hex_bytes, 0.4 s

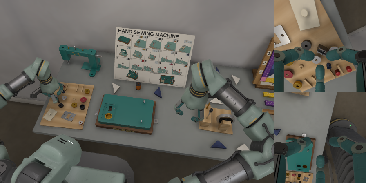R 209 757 419, 0 100 0, -48 0 -88, 41, tips 0 -29 147, 25 15 146, -25 15 146. L -424 988 635, 0 100 0, -99 0 15, 26, tips 0 21 133, 18 -10 133, -18 -11 133. Base. Camera 1047, 1 83 56, 100 -1 0

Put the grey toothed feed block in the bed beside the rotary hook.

800800800800800800B4A8008008008008008008008008007F27FA93E800800800D1E800800800800800800800800800800800800
